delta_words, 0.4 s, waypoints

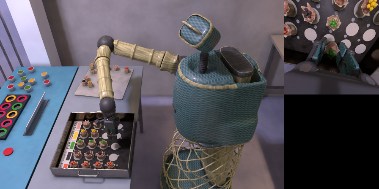R -228 1165 1005, 0 100 0, 6 0 100, 39. Base. Camera 1261, -3 65 76, 100 5 0

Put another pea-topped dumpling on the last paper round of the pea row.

R right 1 down 59 near 10 tipaway 0 close 1 B500500500
